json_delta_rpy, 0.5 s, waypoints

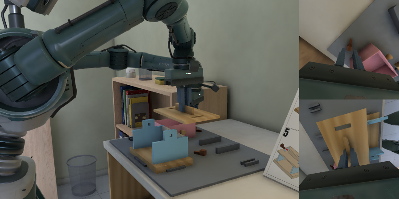R 483 -53 158, 1 1 -100, -99 -14 -1, 9. L 615 159 51, -1 0 -100, -74 -67 0, 23. Base. Camera 122 -857 347, 29 94 -18, 95 -30 -4

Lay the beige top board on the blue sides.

{"right": {"position": {"x": -85.2, "y": -6.3, "z": -11.1}, "rotation": {"roll": -0.5, "pitch": 0.5, "yaw": 0.0}, "grip": 0.00}, "left": {"position": {"x": 0.0, "y": 0.2, "z": 0.0}}}
